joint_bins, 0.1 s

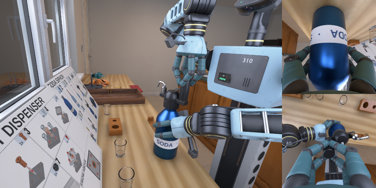R joints 123 6 -99 79 -57 91 -18, 432 39 1161, 0 0 -100, -3 -100 0, 0, tips 19 -7 130, 19 7 130, -19 6 130, -19 -7 130. L joints 84 46 -104 103 -44 37 19, 442 1 970, -6 -82 -57, 100 -8 1, 84, tips 19 49 132, 19 -51 132, -19 -51 132, -19 51 132. Torso joints 727. Base. Camera 758 378 1253, -43 -85 -31, -90 43 7

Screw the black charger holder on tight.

133 127 122 128 134 124 167 0 128 128 128 128 128 128 128 128 128 128 128 128 128 128 128 128 128 128 128 158 128 128 128 128 128 128 128 128 128 128 128 128 128 128 128 128
